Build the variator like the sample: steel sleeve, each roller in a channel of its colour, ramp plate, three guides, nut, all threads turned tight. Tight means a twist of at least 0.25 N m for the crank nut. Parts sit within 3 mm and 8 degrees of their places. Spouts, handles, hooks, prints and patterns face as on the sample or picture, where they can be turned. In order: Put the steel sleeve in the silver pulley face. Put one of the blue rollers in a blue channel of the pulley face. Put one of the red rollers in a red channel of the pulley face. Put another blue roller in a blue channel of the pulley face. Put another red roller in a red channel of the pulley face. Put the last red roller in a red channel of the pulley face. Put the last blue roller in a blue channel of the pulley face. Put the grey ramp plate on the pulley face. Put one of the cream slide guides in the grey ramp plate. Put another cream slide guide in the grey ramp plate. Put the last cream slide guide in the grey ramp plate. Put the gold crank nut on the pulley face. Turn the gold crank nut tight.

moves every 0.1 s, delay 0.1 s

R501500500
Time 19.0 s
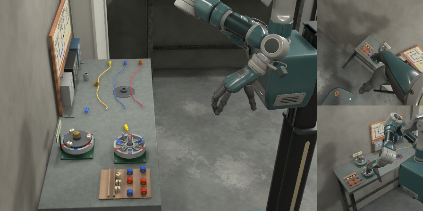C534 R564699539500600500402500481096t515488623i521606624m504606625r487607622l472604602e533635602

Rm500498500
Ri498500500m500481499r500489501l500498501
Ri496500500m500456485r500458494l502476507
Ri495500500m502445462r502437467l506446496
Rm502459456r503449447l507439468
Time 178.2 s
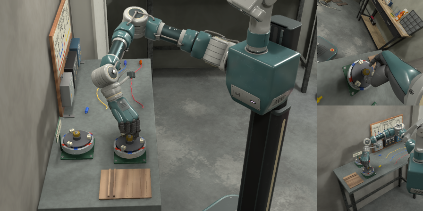C534 R480746570500600500569500427021t514522624i515572626m507544573r490540564l478540558e483680660

R515462505t501491500i500508500r500500502
R522462508t500486500i499513500l501499501
R528463511t500483500i500516500
R532464512t500482500i500517500
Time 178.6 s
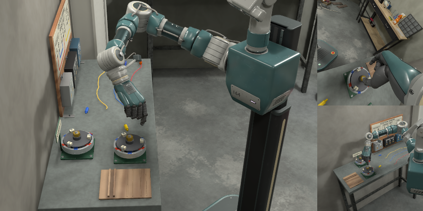C534 R487730572500600500569500427036t515512624i515582626m507544574r490540566l478539559e485676665

R531468512t500482500i500517499e510491516
R527474510t500485499i500515498
R520482507
R513489504t500496499
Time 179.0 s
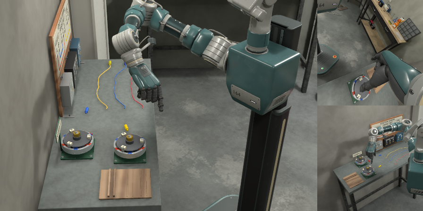C534 R499717577500600500569500427069t515490624i515604624m507544575r490540566l479539560e489673671

R506495502
hold
hold
hold
hold
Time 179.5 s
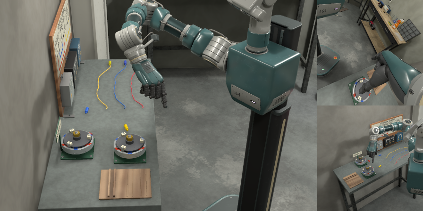C534 R501715578500600500569500427071t515488623i515604624m507544575r490540566l479539560e490672673

R502499499
hold
hold
hold
hold
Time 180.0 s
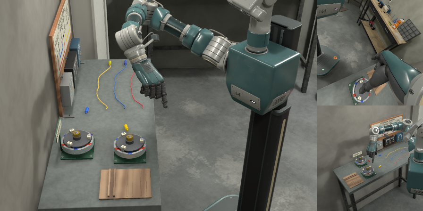C534 R501715578500600500569500427071t515488623i515604624m507544575r490540566l479539560e490672672

hold
hold
hold
hold
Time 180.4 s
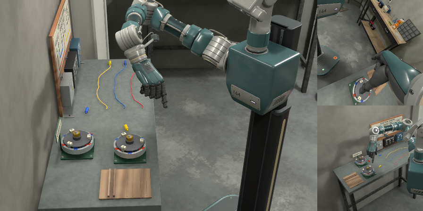C534 R501715578500600500569500427071t515488623i515604624m507544575r490540566l479539560e490672672

hold
hold
hold
hold
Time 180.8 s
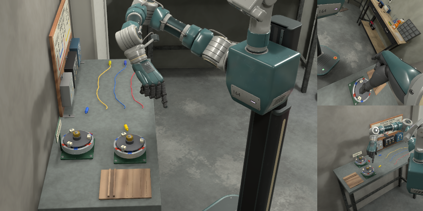C534 R501715578500600500569500427071t515488623i515604624m507544575r490540566l479539560e490672672

done
